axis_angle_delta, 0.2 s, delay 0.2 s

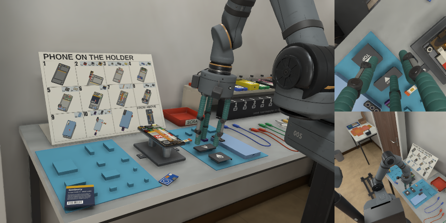R 251 -266 68, 6 1 -100, 96 26 6, 47. Base. Camera 647 439 390, -34 -89 -30, -94 32 10

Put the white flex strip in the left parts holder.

position: 4.4 -3.2 1.4; rotation: 0.28 -0.96 -0.01 5.5; gripper: 4.4
base: 0.0 0.0 0.0
